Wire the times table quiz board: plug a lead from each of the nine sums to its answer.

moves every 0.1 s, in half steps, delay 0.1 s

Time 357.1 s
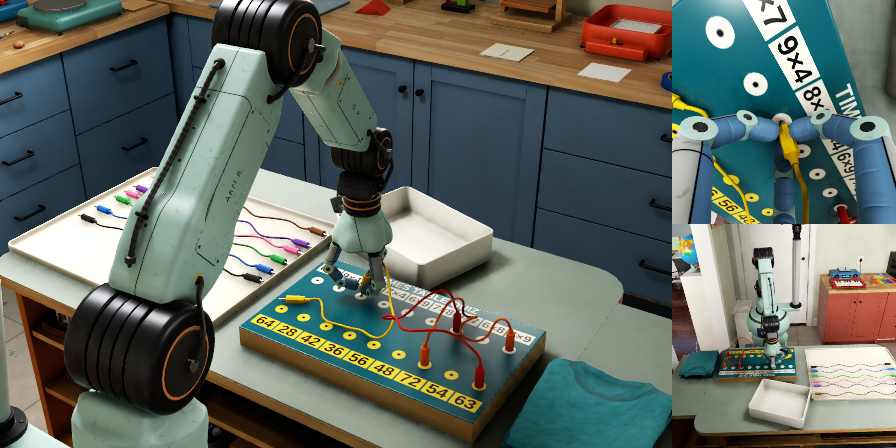C530 R508709560500600500600500492012t500486632i512507632m488507633e479584504

Ri499500500m501500500
R498502501t500505500i499500500
R496502500t500500499
Rt500503498i494497497m506497497
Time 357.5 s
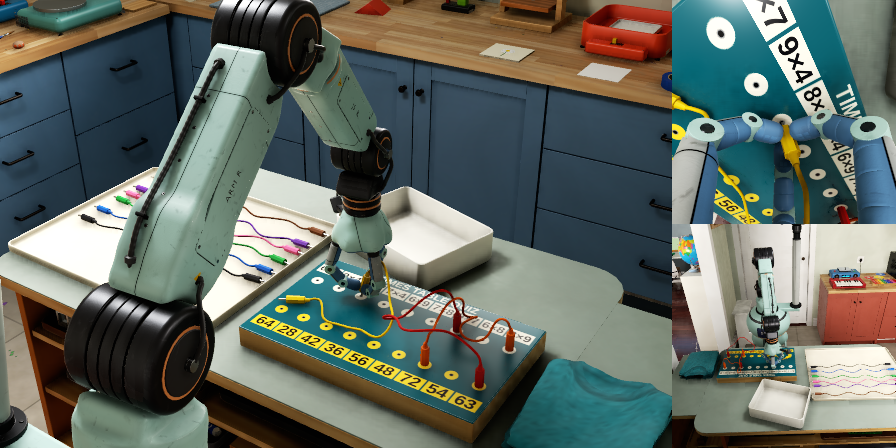C530 R507709560500600500600500492009t500491633i513507633m488507633e479584504

Rt500506496i490494494m510494494
Rt500508495i488493492m512493492
hold
hold
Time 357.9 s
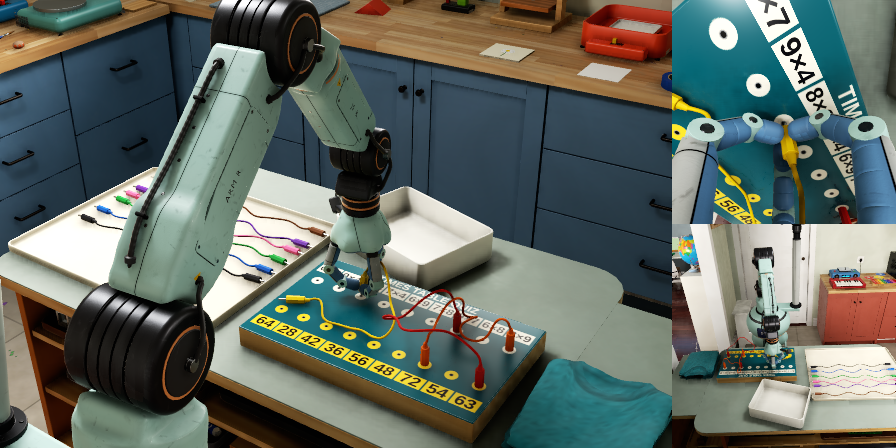C530 R507709560500600500600500492007t500491632i512506632m488506632e479584504

R498504501i488494491m512494491
R496506502t500508494
hold
R498508501
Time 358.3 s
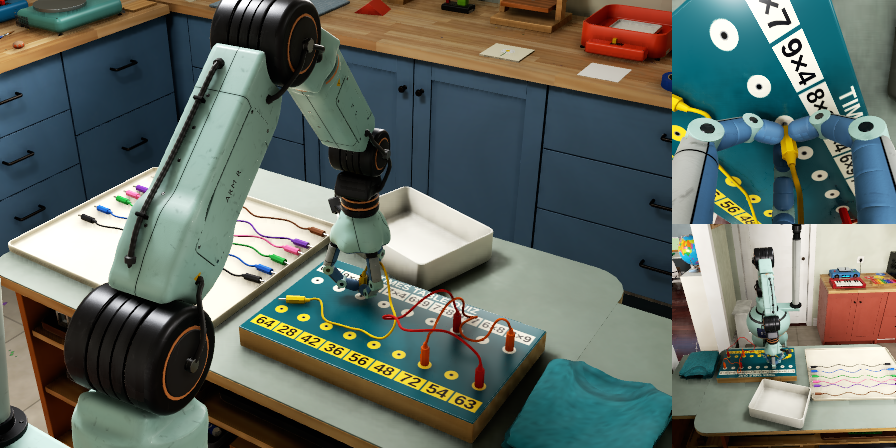C530 R507709560500600500600500492007t500491632i512506632m488506632e479584504

hold
R498508501
hold
hold
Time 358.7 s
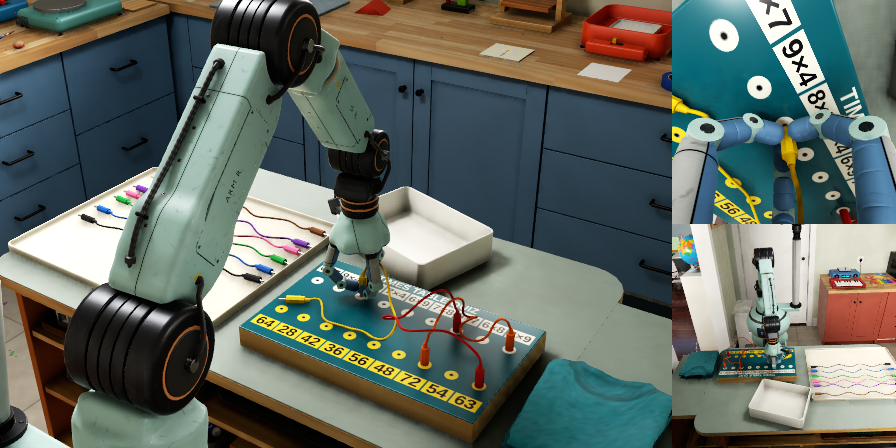C530 R507710560500600500600500492007t500491632i512506632m488506632e479584504

hold
R500502500m512494492
R500500500t500504496i491496494m509496494
Rt500497499i497500498m502499498
Rt500493500i502502500m498502500
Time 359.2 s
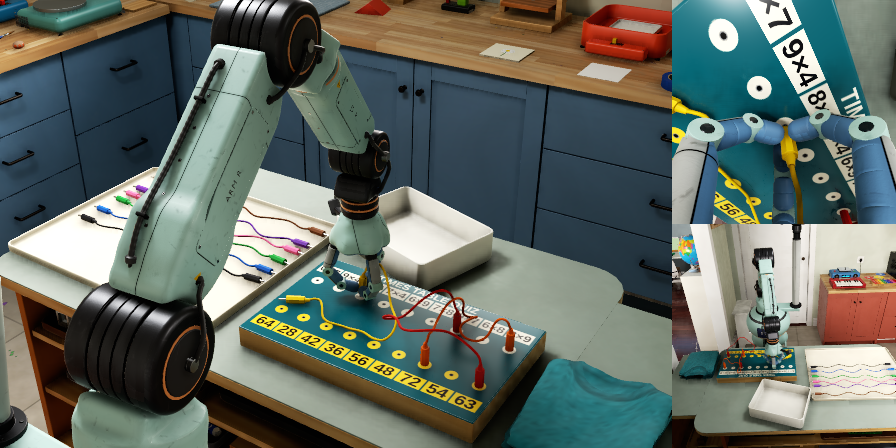C530 R507710560500600500600500492007t500491632i512506632m488506632e479584504

R500496500t500492502i503503501m497503501
R500492500t500495502
R503490501t500498501m498502501
R503492501m500501500
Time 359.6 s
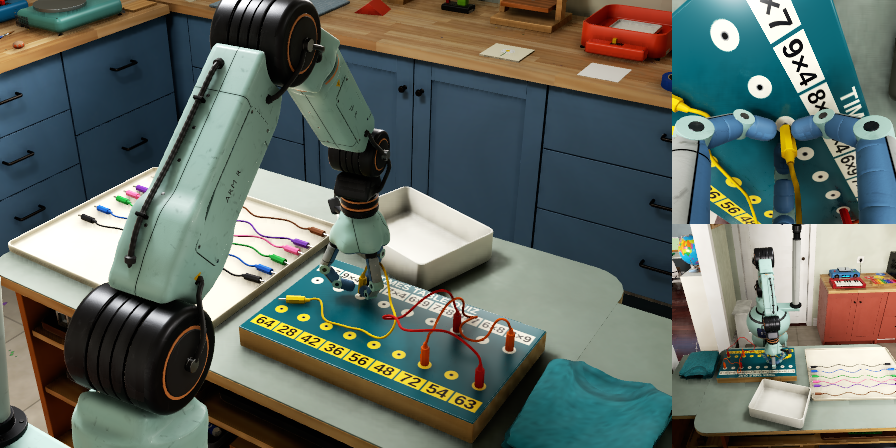C530 R507709560500600500600500492017t500483633i514508632m486508633e478584504

R500494500
R500498500
Rm500499500
Rt500505500i496497500m504497500
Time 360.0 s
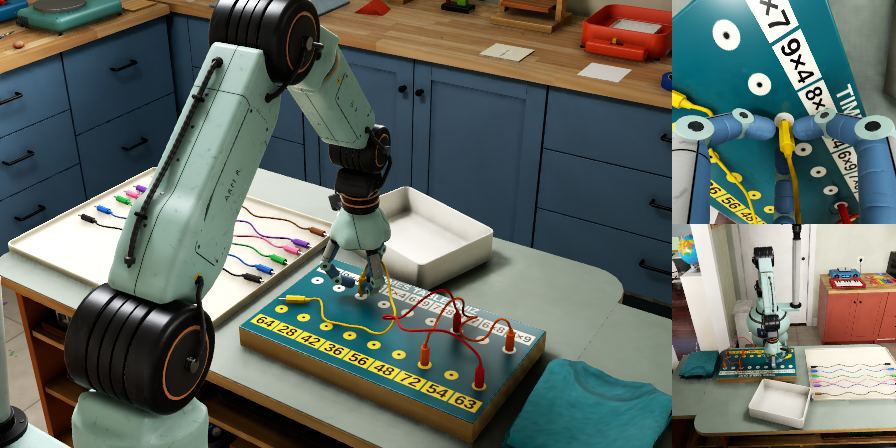C530 R507708560500600500600500492018t500483633i515509633m485509633e478583503

hold
Rt500505500i495497500m505497500
Rt500505500i499500500m500500499
Rt500500499i498500499m501499499
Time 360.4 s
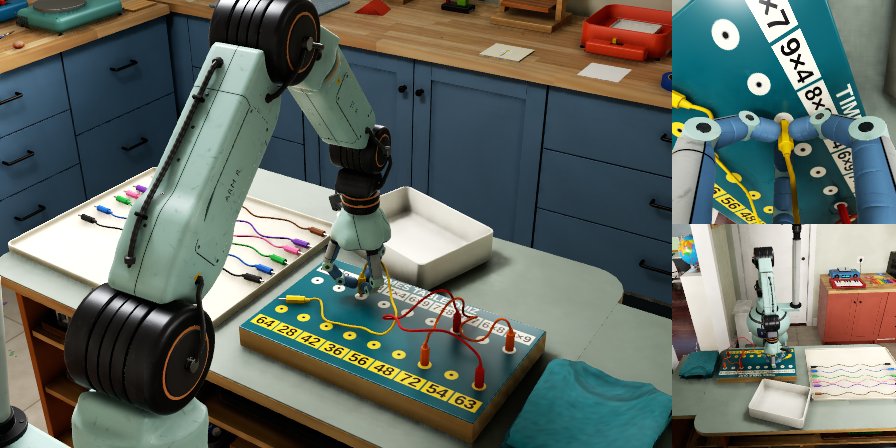C530 R507708560500600500600500492010t500488633i512506633m488507633e478584503

Rt500505496i491495494m509495494
Rt500510493i485491489m515491489
Rt500513490i481489484m519489484
Ri482490485m518490485
